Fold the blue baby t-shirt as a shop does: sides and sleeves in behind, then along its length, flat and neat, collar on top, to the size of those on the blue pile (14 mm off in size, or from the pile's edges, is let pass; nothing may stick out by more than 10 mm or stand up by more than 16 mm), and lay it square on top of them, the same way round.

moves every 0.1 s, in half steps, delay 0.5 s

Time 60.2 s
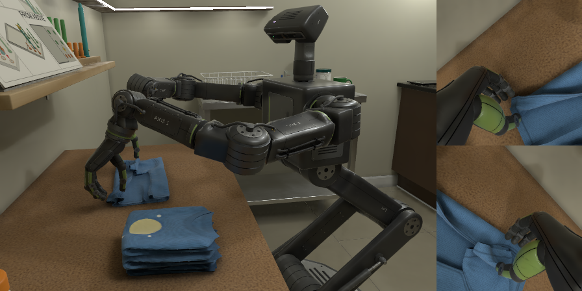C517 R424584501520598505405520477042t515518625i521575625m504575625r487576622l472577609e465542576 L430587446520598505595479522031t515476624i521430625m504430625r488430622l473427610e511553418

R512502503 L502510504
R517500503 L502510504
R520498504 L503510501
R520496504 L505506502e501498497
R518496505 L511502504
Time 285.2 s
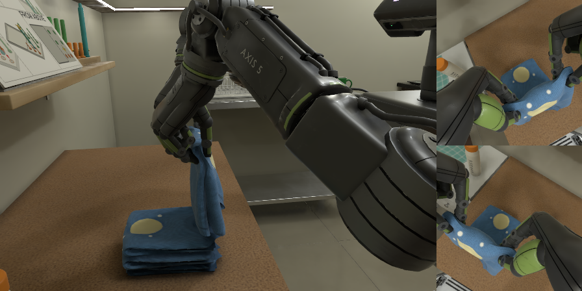C517 R484542407536591478408531476004t515530625i524548625m508549626r490543556l478542551e520519489 L489543380528591531595470503004t516471625i524452625m508453626r490457556l478458551e536530310

R528500502 L528500502
R521500503 L523500502m497508495
R514504502 L514504502
R507508501 L507508501
R504514500 L503514501
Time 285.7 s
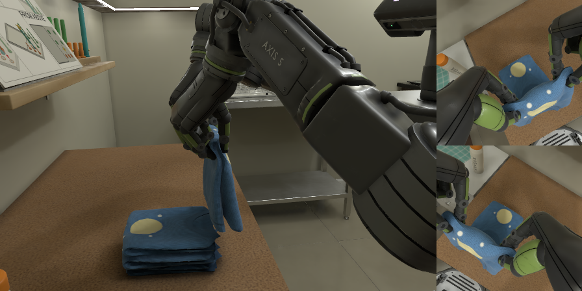C517 R490541408535591478407530476004t515530625i524548625m508549626r490543556l478542551e521518491 L495542380527591531596471503004t516471625i524452625m508453626r490457556l478458551e537529308

R503514501 L503514501
R503508501 L503508501
hold
hold
hold
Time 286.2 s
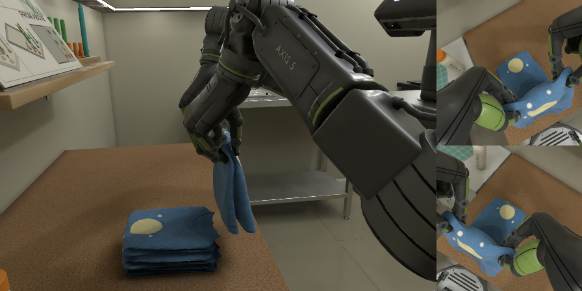C517 R494544408535591478407530476004t515530625i524548625m508549626r490543556l478542551e522519494 L499544381527591531596471503004t515471625i524452625m505453626r490457556l478458551e538530306

hold
hold
hold
hold
hold
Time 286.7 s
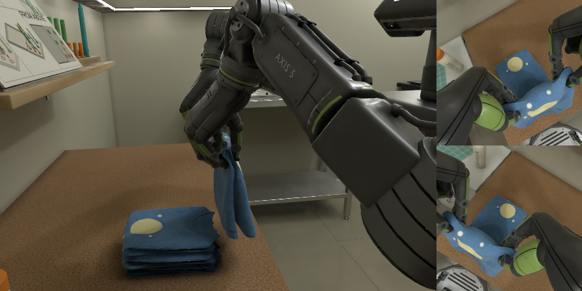C517 R495545408535591478407530476004t515530625i524548625m508549626r490543556l478542551e522520494 L499546381527591531596471502004t515471625i524452625m505453626r490457556l478458551e538531306

hold
hold
hold
hold
hold
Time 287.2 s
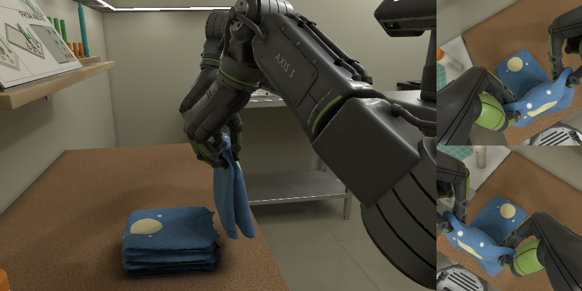C517 R495545408535591478407530476004t515530625i524548625m508549626r490543556l478542551e522520494 L499546381527591531596471502004t515471625i524452625m505453626r490457556l478458551e538531306

hold
hold
hold
hold
R502498499 L502498499
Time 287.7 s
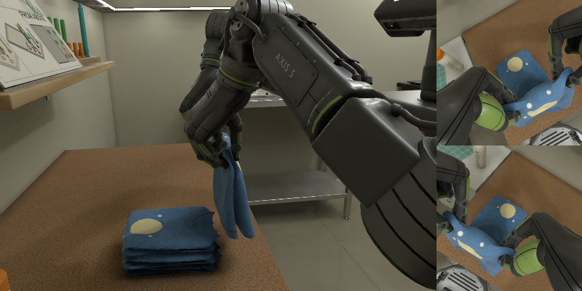C517 R495545408535591478407530476004t515530625i524548625m508549626r490543556l478542551e522520494 L499546381527591531596471502004t515471625i524452625m505453626r490457556l478458551e538531306

R501504497499500498500 L502504495501500497500
R499510494 L501510493500500496500
R499512494500500496500 L499512494500500496500
R497510495500500496500 L497510495500500496500
R494508496500500496500 L494508496
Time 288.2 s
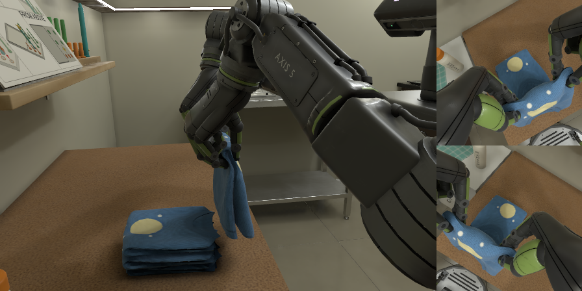C517 R495545408535591478407530476004t515530625i524548625m508549626r490543556l478542551e522520494 L499546381527591531596471502004t515471625i524452625m505453626r490457556l478458551e538531305

R490504498501500497500 L490504498501500497500
R487504500501500497500 L486504498501500497500
R483504497501500497500 L481504498501500497500
R480504496501500497500 L479504497500500496500
R479502499501500497500 L480504496
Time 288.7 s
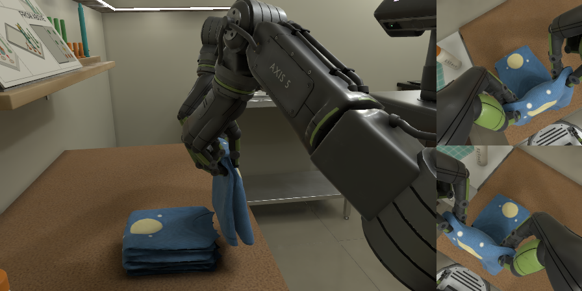C517 R493548407538590478409533476004t515530625i524548625m508549626r490543556l478542551e520521492 L498549379531590531594467502004t515471625i524452625m505453626r490457556l478458551e538533305

R479504499501500497500 L481504498501500497500
R480504496501500497500e497498488 L481504498501500497500
R480504496501500497500 L479504499
R479502499499500498500 L479504499499500498500
R479504499498500496500 L479504499500500496500
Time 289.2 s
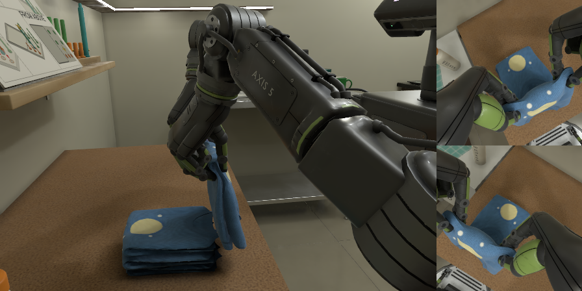C517 R488550406541589479410536476004t515530625i524548625m508549626r490543556l478542551e519522489 L493550378534589531593464502004t515471625i524452625m505453626r490457556l478458551e537534307

R479506497 L479504497
R479506497501500497500 L479506497501498497500
R479506499501500497500 L481506498
R479506499501500497500 L481508498501500497500
R479508499501502497500 L479510499500500496500
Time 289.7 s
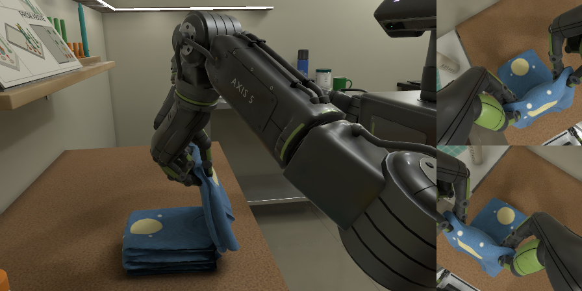C517 R483551406543588479411539476004t515530625i524548625m508549626r490543556l478542551e518523487 L487552378536588532592461502004t515471625i524452625m505453626r490457556l478458551e535535309

R479510499500500496500 L479510499500500496500
R479510499500500496500 L479510499
R481510498501500497500 L479512499501500497500
R481512498501500497500 L482512500500500496500
R482512500500500496500 L482512500
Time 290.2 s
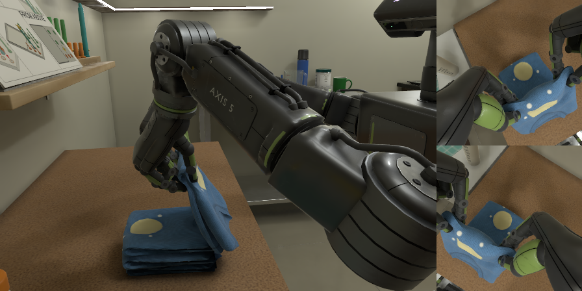C517 R476554405547586480412542477004t515530625i524548625m508549626r490543556l478542551e515524482 L481554377540586533591458502004t515471625i524452625m505453626r490457556l478458551e533536313

R482512500 L481512498499500498500
R481512498501500497500 L482512500500500496500
R482512500501500497500 L482512500
R484512499501500497500 L484512499501500497500
R484512499 L484512499501500497500
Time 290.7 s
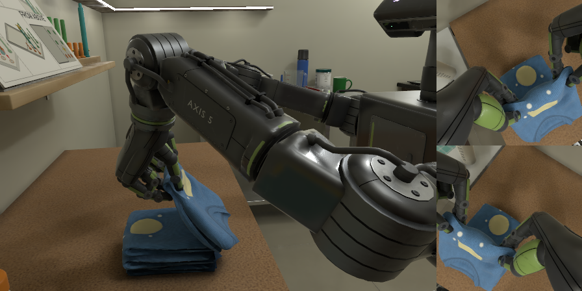C517 R470557404550584480414546477004t515530625i524548625m508549626r490543556l478542551e513527477 L475558377543584533589455502004t515471625i524452625m505453626r490457556l478458551e530537317

R484514499501500497500 L484514499
R485514501 L487514500499500498500
R487512500499500498500 L487514500
R487512500499500498500 L487512500501500497500
R488512499501500497500 L487512500501500497500
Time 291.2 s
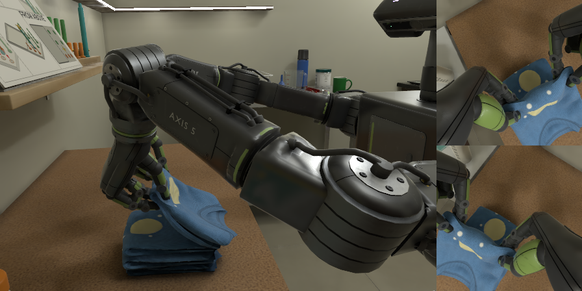C517 R464561404553583481416548477004t515530625i524548625m508549626r490543556l478542551e512529472 L469562376545583533587451501004t515471625i524452625m505453626r490457556l478458551e528538321

R488512499 L489512501499500498500
R489512501 L489512501499500498500
R489512501499502498500 L491512500
R491510500 L491510500
R493510499501500497500 L491510500501500497500
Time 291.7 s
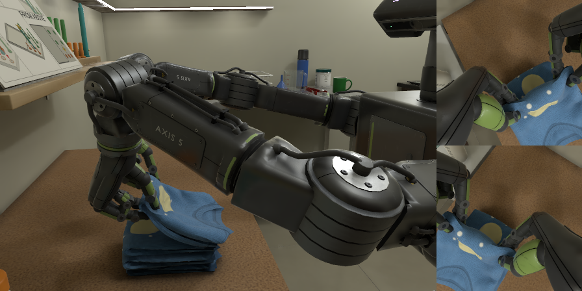C517 R460565404555581481417551477004t515530625i524548625m508549626r490543556l478542551e511531468 L465566376547581534586449501004t515471625i524452625m505453626r490457556l478458551e527539325

R494510501 L494510501
R495508503 L496510502
R498504501 L498504501
hold
hold
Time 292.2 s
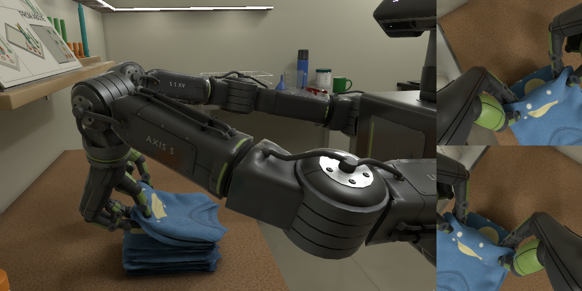C517 R457569404557580481418553478004t515530625i524548625m508549626r490543556l478542551e510533463 L461570376549580534585448501004t515471625i524452625m505453626r490457556l478458551e525540330

hold
hold
hold
R501496502
hold
hold
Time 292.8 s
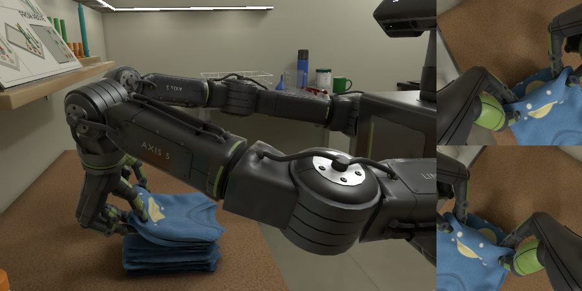C517 R456571404557580481418553478004t515530625i524548625m508549626r490543556l478542551e510534462 L460571376549580534585447501004t515471625i524452625m505453626r490457556l478458551e525540331

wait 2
R500500500499500498500 L500502500499500498500
R497504499 L497506499
R497508499501500497500 L496506500501500497500
R497508499 L497508499
R497508499 L497508499
R496508502 L497510499
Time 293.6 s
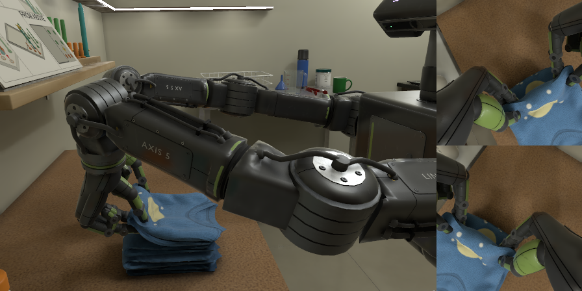C517 R455570404557580481418553478004t515530625i524548625m508549626r490543556l478542551e510534461 L460571376550580534585447501004t515471625i524452625m505453626r490457556l478458551e525540332

R498510501 L498510501
R500508500 L500508500
R502504499
hold
hold
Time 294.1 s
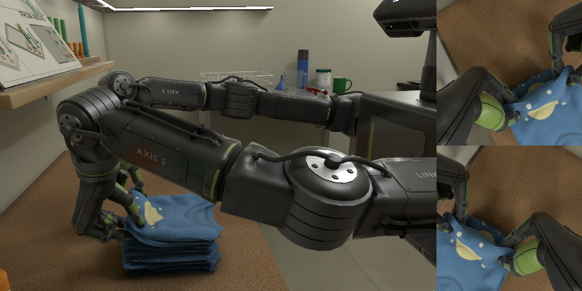C517 R454573404558579481419554478004t515530625i524548625m508549626r490543556l478542551e510535458 L458574376551579534584446500004t515471625i524452625m505453626r490457556l478458551e524541334

hold
R503496501t501516495i498495498m498494496r500500501 Lt501484496i498505498m501504497
R503494501499500503500t500505498i501509502m499507499r500499502l501499503 L503496501499500503500t500495498i501492501m502491500r501502503l501502502
R504494500500500504500t500493499i502520501m499517500r500499505l501498507 L503494501500500504500t500506499i502479501m501481500r500502505l500501504
R503494501498500505500t500488500i501524501m499519500r500498505l500498505 L502492499498500505500t500511500i502476500m500479500r500502509l500502505
R501494502499500507500t500486500i500519498m499519499 L502492499499500507500t499513500i499483499m500481499
R501492502499500507500t500493500i498510498m500512499r500500502l500500502 L501492502499500507500t500507500i498490499l500500502e504492489
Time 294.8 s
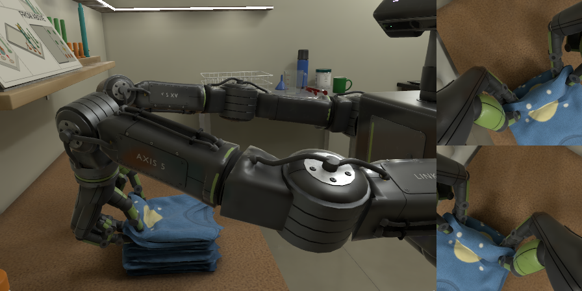C517 R453575404558579481419554478004t515530625i524548625m508549626r490543556l478542551e509535457 L458576376551579534584446500004t515471625i524452625m505453626r490457556l478458551e524542334

R502492499499500507500i498503499m500506500r500500502 L500494500499500507500m500495500r500500502l501500502
R500494500498500510500r500500502 L500492500500500509500
R497494499498500510500r500500502l501500501 L500494500500500509500l501500502
R497494499498500510500r500500502 L497494499498500510500
R497494499500500509500 L495494498498500510500
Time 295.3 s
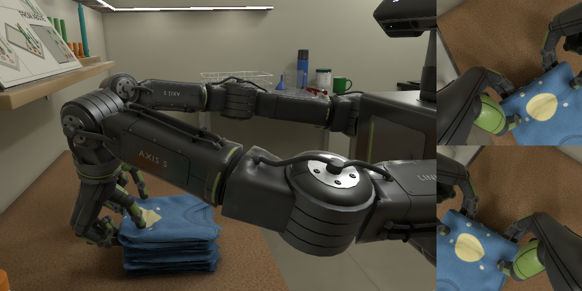C517 R453574404554582481417550478038t515519624i525573626m506572625r490541562l478539557e510535461 L458575376547582533587450501038t515481624i525428625m506428625r490460565l478461556e525541331

R496494500500500509500r500499501l500500501 L495494498500500509500l500500501
R496494500498500510500r500499501 L495494498500500509500
R496496500498500510500 L496496500498500510500
R496496500499500507500 L496496500498500510500
R496496500499500507500 L496496500500500509500
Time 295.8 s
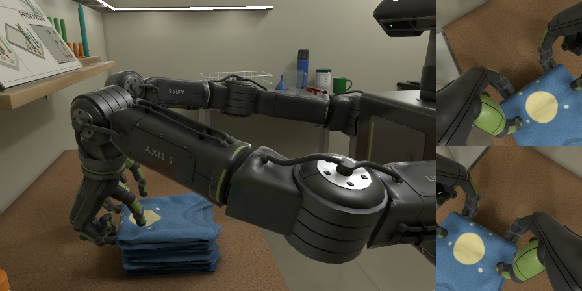C517 R451573403547586480413542477042t515518624i523575625m506575625r490541565l479539559e510534465 L456573376540586532590457502042t515482624i523425625m506425625r490460566l479461559e526541328

R497496499499500507500 L497496499501500506500
R497496499499500507500 L497496499499500507500
R496496500499500507500 L496494500
R496496500 L496496500500500504500
R497496499500500504500 L497496499500500504500
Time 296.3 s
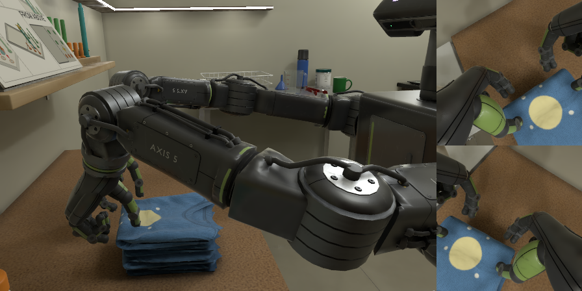C517 R449572403540589479409535476042t515518624i523575625m506575625r490540566l479539560e510534468 L454573376532589531594465502042t515482624i523425625m506425625r490460566l479461560e527541325

R497498499500500504500 L499498498500498504500
R498498501 L499498498
R500498500499500503500 L500498500499500503500
hold
hold
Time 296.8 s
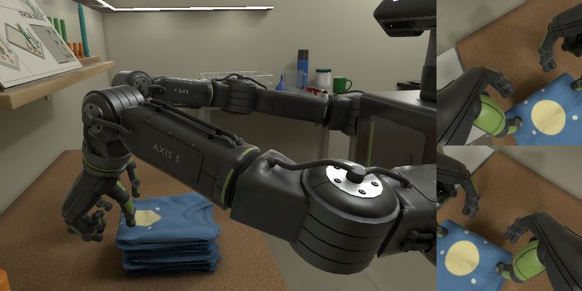C517 R447572403535591478408530476042t515518624i523575625m506575625r490540566l479539560e510534469 L452572376528591531595470502042t515482624i523425625m506425625r490460566l479461560e527542325

hold
hold
Lt500503501i500496501m500498500r500500501
Lt500512502i499487502m500490501r500502511l501502505
Lt500522501i498476501m499479502r498487540l501500525
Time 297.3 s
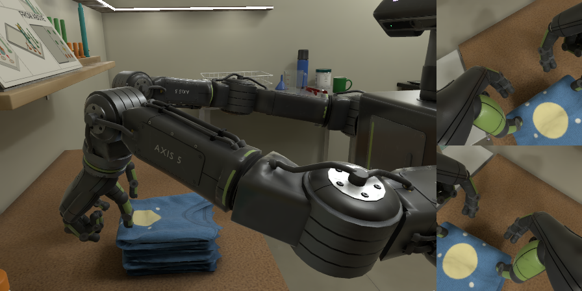C517 R447572403533592478407528476042t515518624i523575625m506575625r490540566l479539560e510534469 L451573375526592530596472503042t515482624i523425625m506425625r490460566l479461560e527542324

Lt500524498i498477498m498474500r495456553l497477545
Lt500518497m498479499r497433539l492442538
Li499494498r500451515l492438516
Lm499496499r502474500l496463499
Lr501491498l500487495
Ll501494497
Rt500497501i500505501m500502500r500500501
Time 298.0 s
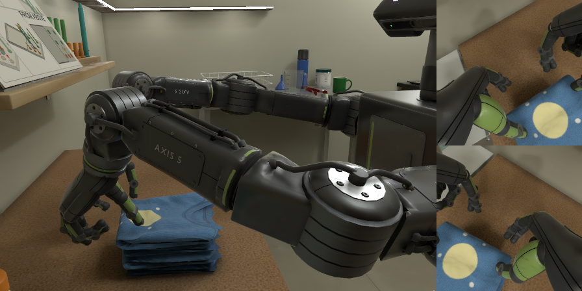C517 R447572403533592478407528476042t515518624i523575625m506575625r490540566l479539560e510534469 L451572375526592530596472503091t515506625i522400626m505401627r487435617l477451599e527542324

Rt500488502i499512502m500509501r500499514l501498505
Rt500478501i498522501m499520502r498511539l501500525
Rt500476499i498522499m498523501r497539553l497524545
Rt500482497m498521499r496564539l492558538
Ri499509498m499512498r499548516l492561516
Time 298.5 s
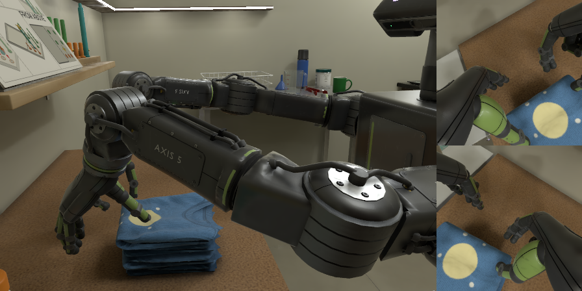C517 R447572403533592478407528476042t515518624i523575625m506575625r490540566l479539560e510534469 L451572375526592530596472503096t515512623i521395625m504394625r488394621l473399604e527542324

Rr501524500l496537498
Rr501512498l500513495
R503496501500502500500t500505501i500495500m500495499r500499498l501493503 L502496499t500490501i500505501m500506500r500507500l500505503
R505488506501506502500t500511502i500488501m500488500r500491499l501493503 L505488496498496501500t500484502i500512501m500512500r500513500l500510505
R506480513501510502500t500515501i500490500m500488500l500493503 L509480491499490503500t500485501i500511500m500512500r500512500l500510505
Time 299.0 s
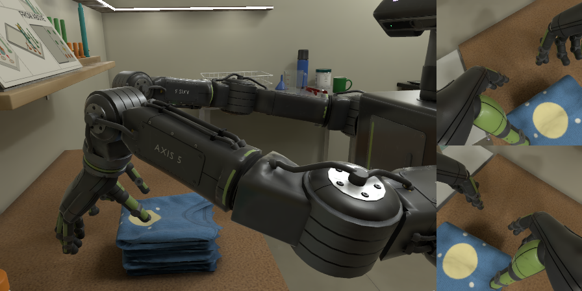C517 R447572403533592478407528476096t515490624i521602625m504603627r487588624l474578610e510534469 L451572375526592530596472503096t515512623i521395625m504394625r488393621l472397603e527542324

R509474514501512502500t500512500i500493499m500488500r500489500 L513474490499486503500t500489500i500508499m500512500r500512500l500510504
R509474514504514503500t500509499i500493499m500490500r500495500l500495501 L513474490496486502500t500497500i500507499m500510500r500505500l500504502
R509476514504516503500t500502500i500499500m500497500r500495500 L513474490496484502500t500497500i500504500m500505500r500505500l500504501
R511478515503516501500t500503500i500498500m500497500 L513476490498482501500t500499500i500499500m501500500r500503500
R512482516503518501500t500504500i500499500 L515480489497482499500t500494500i501500500m500499500r500503500
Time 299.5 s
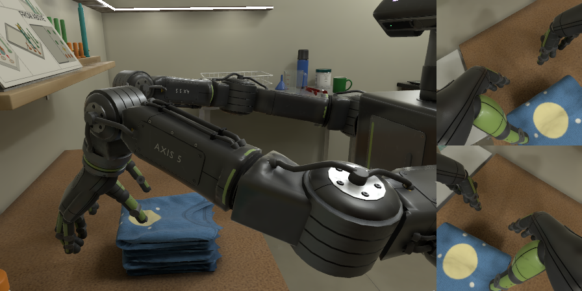C517 R447570404532592477406527479085t515496625i521594627m504598625r488595622l472593608e511533471 L452571375525592530596473505081t515500625i521405627m504403625r488403621l472404606e528541323

R513482514503520501500t500510500i500495500m500497500 L517484490497480499500t500499500i500503500m500502500
R515488513504522498500t500501500i501500500m500499500 L518488491497478499500t500497500
R516492515504524498500t500497500i500499500 L520492491496476497500t500501500i500502500
R518492516504526498500 L522492490498474496500
R521492517505528496500t500498500e508480507 L524492491498472496500e506486493
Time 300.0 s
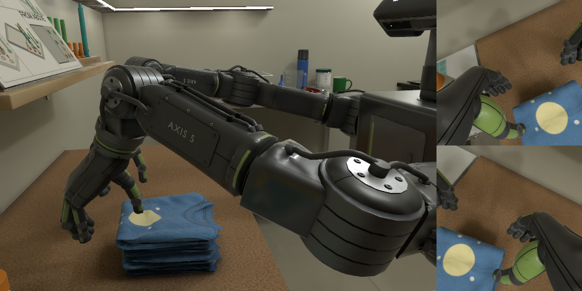C517 R449565407527593475404526491067t515506624i521589626m504588625r488587622l472588609e512529475 L454565372519593532595474519066t515493625i521412625m504413625r488412621l473414610e529538320

R521492517505530496500 L526494490497470495500e505484496
R524494517502532495500 L526492490499468494500
R524494517502532495500 L527494492499468494500
R525494515502532495500 L528494493499468494500
R526494512501534493500 L527494496501468493500
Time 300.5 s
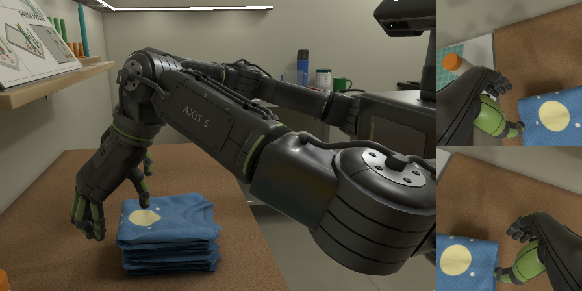C517 R453562411522594472405527516062t515508624i521586626m505586625r488586622l472588609e515524479 L459563369513593533587473542062t515491625i521415625m504414625r488414621l473416610e531535316

R525496510501534493500 L528494498502468495500
R525496506502532495500 L527496501502468495500e502482504
R526496503502530495500 L524496504502468495500e504472505
R527496501499528494500 L526498508502470495500e505470506
R528500498499528494500 L527500509502472495500e505472506
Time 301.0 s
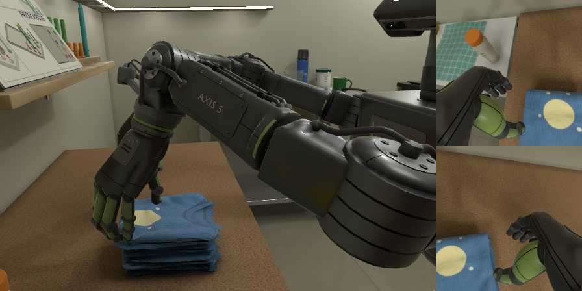C517 R458561415517593468415530542062t515508624i521586626m505586625r488586622l472588609e516521481 L466562367508593535570470565062t515491625i521415625m504414625r488414621l473416610e532533315

R527502496500530496500 L525502510502472495500e505474506
R527502496498530496500 L525502510503470496500e505476506
R527506496497528495500 L525506510505470496500e505476506
R527506496497528495500 L525506510505472496500e505478506
R524508495497526495500 L523506511505474496500e503486505
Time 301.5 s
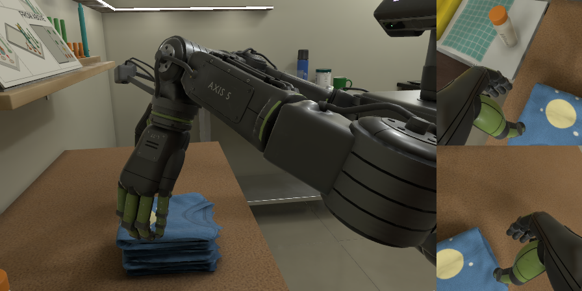C517 R464560417512592464433535566062t515508624i521586626m505586625r488586622l472588609e517518481 L472561368501592538546465582062t515491625i521415625m504414625r488414621l473416610e533527316

R522510496498526496500 L520510510505476497500e503488505
R521510497496524497500 L518510509504478498500e504486505
R519510498496520497500 L517510508504480498500e502492504
R516510497496518497500 L515510508504482498500
R515514495498516496500 L512516507504484498500
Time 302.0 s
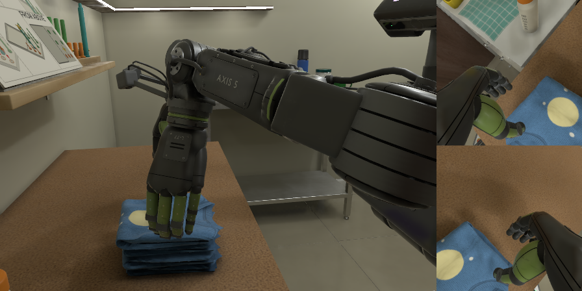C517 R472562415505591459458539582062t515508624i521586626m505586625r488586622l472588609e517517479 L479563371493591540517461591062t515491625i521415625m504414625r488414621l473416610e535520317

R513518494498514496500 L511520508504486498500
R510522493496514497500 L508520507504488498500
R508522494496512497500 L506520508504490498500
R507518497497508499500 L505520506504492498500
R505510497497504499500 L504512505502494499500
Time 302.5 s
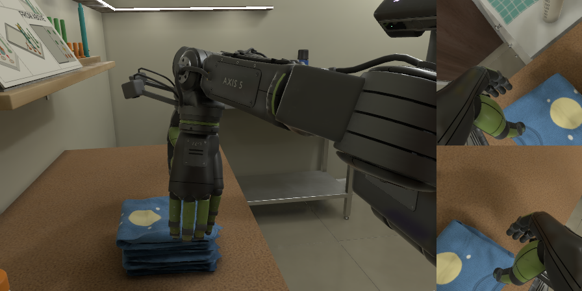C517 R476566414499590456477543587062t515508624i521586626m505586625r488586622l472588609e517518479 L483567373487590542498458591062t515491625i521415625m504414625r488414621l473416610e535519318

hold
hold
hold
R504498498
R503500496 L501498502503500501500
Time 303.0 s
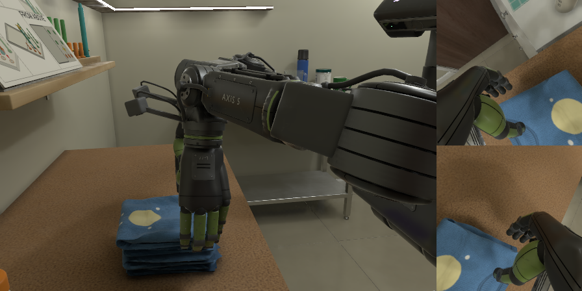C517 R478571412496589454487545588062t515508624i521586626m505586625r488586622l472588609e516521479 L484573375484589543488455588062t515491625i521415625m504414625r488414621l473416610e534522318

R503502496498500501500 L502498504
R503502496 L503498505503500501500
R503500496497500499500 L501498506
R502500495497500499500 L501498506503500501500
R502500495496500500500 L501498506
R502500495 L502498504502500499500
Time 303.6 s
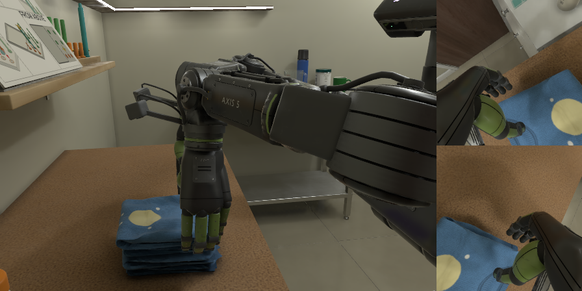C517 R478572412496589454487546588062t515508624i521586626m505586625r488586622l472588609e516521479 L484573375483588544488454588062t515491625i521415625m504414625r488414621l473416610e534522318

R502500495497500499500 L503498505504500500500
R504498494 L501498506
R504498494498500501500 L501498506503500501500
R504498494496500502500 L501496506
R502498495 L501496506503500501500
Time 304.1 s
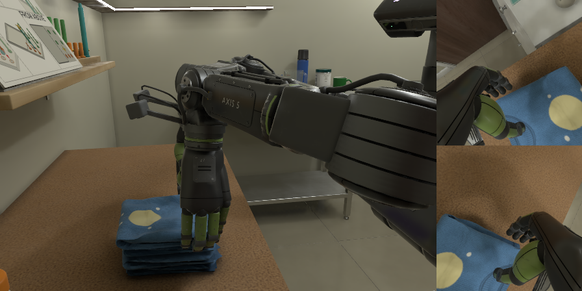C517 R478573411497587451488548587062t515508624i521586626m505586625r488586622l472588609e515522479 L484573377483587545488452587062t515491625i521415625m504414625r488414621l473416610e534522318

R502498495497500499500 L501498506
R503498492 L501498506502500499500
R503498492497500499500 L501498506503500501500
R504498494 L503498505503500501500
R503498496 L503498505
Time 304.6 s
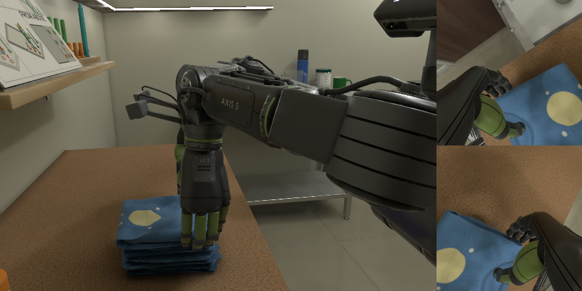C517 R478573409496586449488550586062t515508624i521586626m505586625r488586622l472588609e515522479 L484573379483586548488450586062t515491625i521415625m504414625r488414621l473416610e534523318

R502498495498500501500 L501498506502500499500
R502498495
Rm499499500 L502498504
hold
hold
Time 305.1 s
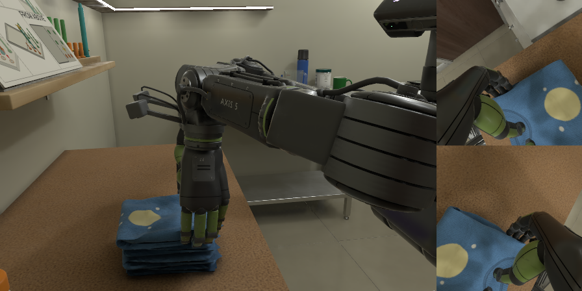C517 R479573407497585447488552585062t515508624i521586626m505586625r488586622l472588609e515523478 L483572381482585550488448585062t515491625i521415625m504414625r488414621l473416610e533523319

L502498499
hold
Rm500498500
hold
R503498496
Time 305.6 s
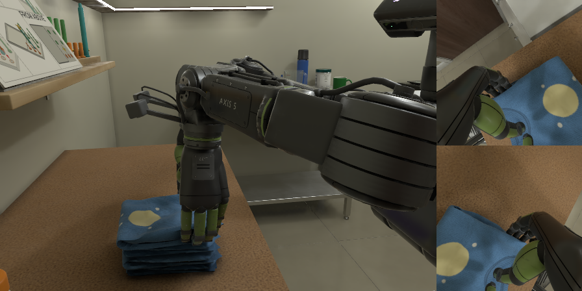C517 R479573406497585447488552584063t515508624i521586626m504586625r488586622l472588609e515523478 L483572382483585550488448584062t515491625i521415625m504414625r488414621l473416610e533523319

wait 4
R502500499t500504500i500496500m500495500r500495500l500496500 L502500499t500496500i500505500m500505500r500505500l499499499
R502502499 L502502499l499499499
Rt500504500i500496500 L502502499i500505500m500505500r500505500l499498499
R503500501t500504500m500499500r500495500l500496500 L503502501t500500499i500501500m500501500r500506500l499500498
Rt500499500i501500500r500498500l500499500 Lt500495500i500503500m500501500r500506500l499505498
Rt500505500i500497500m500498500r500495500l500495500 Lt500498500i500501500m500501500r499500500l500497498
Rt500499500i500499500r500502500l500502500 Lt500495500i500503500m500502500r500504500l500504499
